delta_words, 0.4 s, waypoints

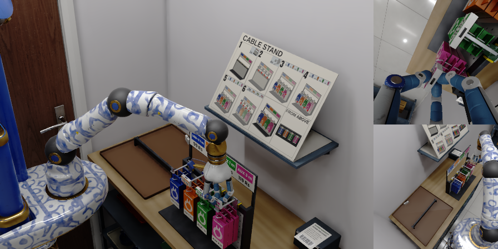R 107 1021 1138, 5 99 -11, 81 2 59, 7, tips 0 -16 145, 7 6 143, -7 6 143. Base. Camera 1290, 0 54 84, 100 0 0

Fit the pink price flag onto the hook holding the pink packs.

R right 1 down 5 near 2 tipaway 7 tipleft 6 close 7t500506497i497496498m503496498
